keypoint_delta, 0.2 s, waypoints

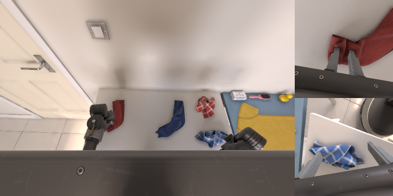R 421 746 119, 0 100 0, -86 0 -51, 110. L -251 821 278, 0 100 0, 85 0 53, 22. Base. Head 0 60. Camera 1608, 0 87 50, 100 0 0

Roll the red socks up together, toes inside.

R500500500 L501495501504500503496500498
